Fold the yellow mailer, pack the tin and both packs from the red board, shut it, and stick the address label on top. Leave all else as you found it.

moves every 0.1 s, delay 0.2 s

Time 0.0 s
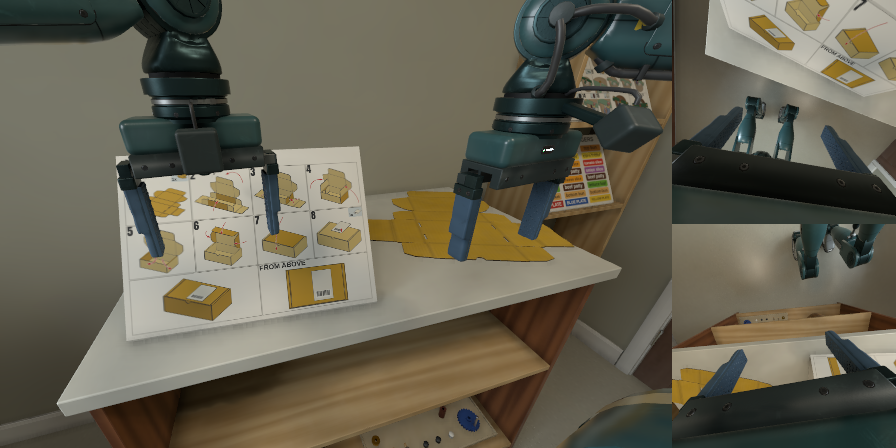C525 R546540322500600501408500460110e606498278 L466538319500600500591500540110e418495263 E476526

hold
R500498500 L500498500
R500493500e500493500 L500493500e500493500
R500487500e500486500 L500487500e500486500
R500481500e500481500 L500481500e500481500
R500476500e499479500 L500476500e501479500
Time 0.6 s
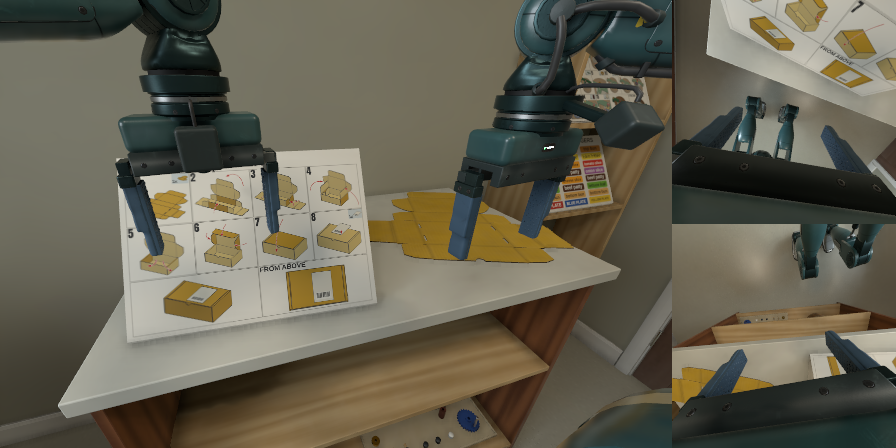C525 R546539322500600501408500460110e606499278 L466537319500600500591500540110e418496262 E476526

R500474500e499477499 L500474500e502478500
R500477500e499478499 L500477500e501479500
R500480500e500480500 L500480500e500480500
R500481500e500481500 L500480500e500480500
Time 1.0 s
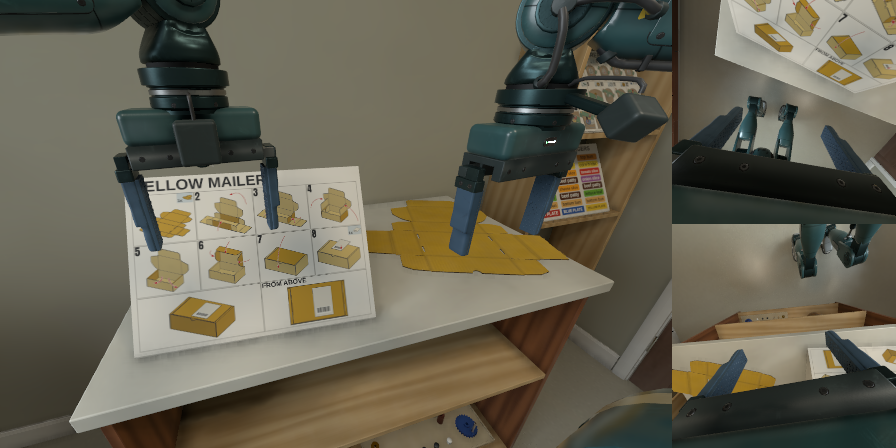C525 R546538322500600501408500460110e606497278 L466536319500600500591500540110e418494262 E476526

R500482500e501481500 L500481500e499481500
R500481500e500480500 L500481500e499480500
R500479500e500480500 L500480500e500479500
R500480500e500480500 L500480500e500480500
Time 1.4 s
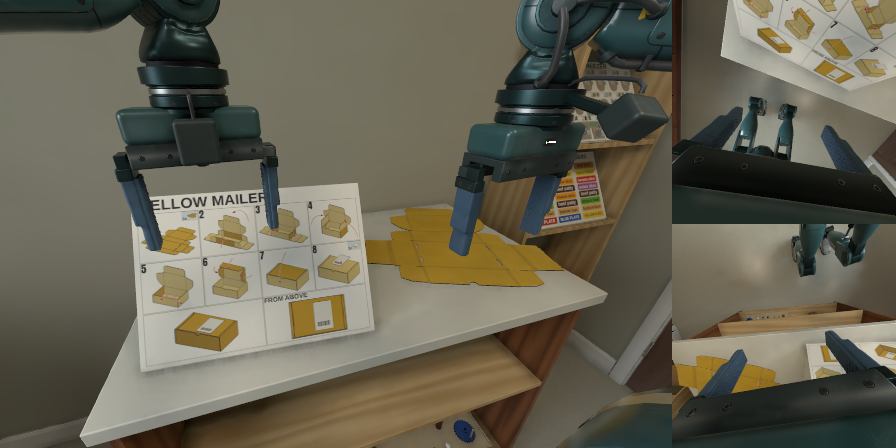C525 R546538322500600501408500460110e606499278 L466536319500600500591500540110e418495262 E476526

R500481500e500480500 L500480500e500480500
R500480500e500480500 L500481500e500480500
R500480500e500480501 L500481500e500480500
R500483500e501481501 L500483500e499481500
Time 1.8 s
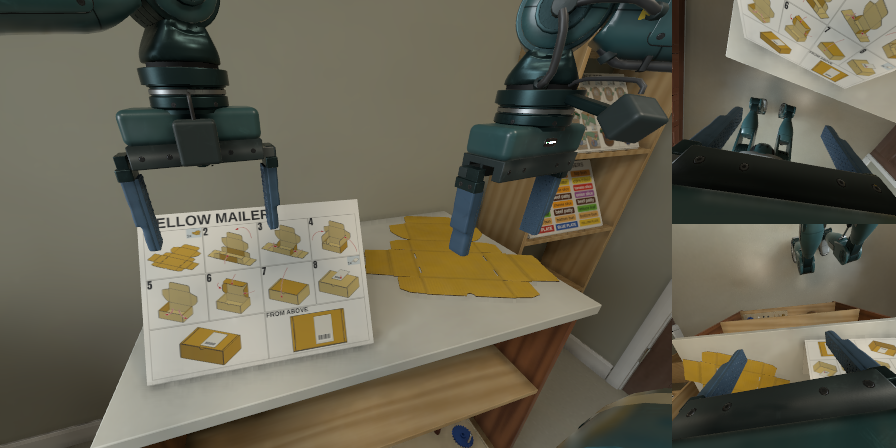C525 R546538322500600501408500460110e606499278 L466536319500600500591500540110e418495262 E476526

R500488500e502484501 L500488500e498483501
L500494500e498491500
R500499500
hold
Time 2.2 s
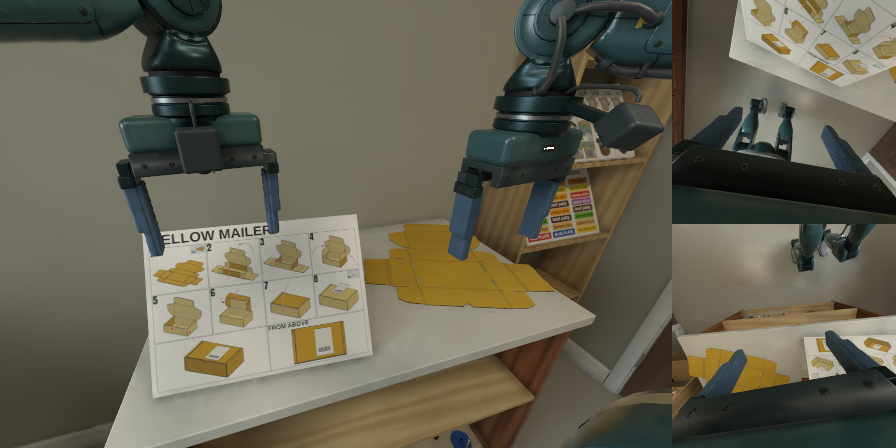C525 R546540322500600501408500460110e606499278 L466538319500600500591500540110e418495263 E476526

hold
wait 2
L500500500 B500499500
B500497499
B501495499
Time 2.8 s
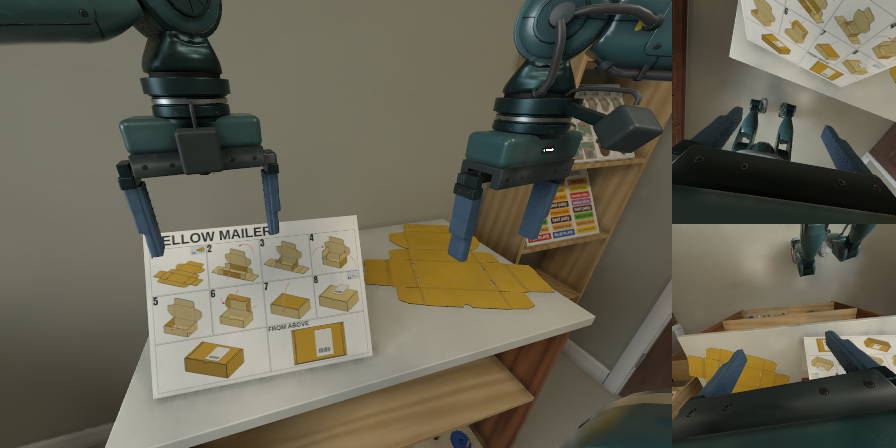C525 R546540322500600501408500460110e606498278 L466537319500600500591500540110e418495263 E476526

B502493498
B502491498
B502489498
B502487497
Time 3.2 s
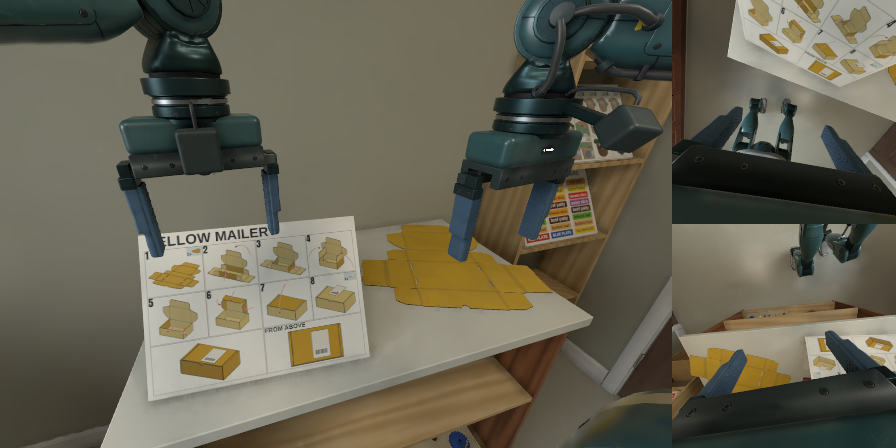C525 R546540322500600501408500460110e606498279 L466537319500600500591500540110e418495263 E476526

B503485496
B503482496
B504480496
B504479495
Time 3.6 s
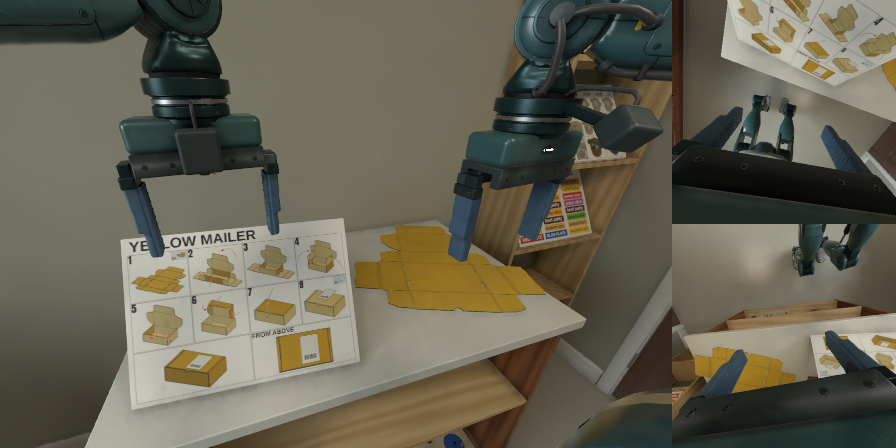C525 R546540322500600501408500460110e606498279 L466537319500600500591500540110e418495263 E476526

B504477494
B505475494
B505474494
B505472494
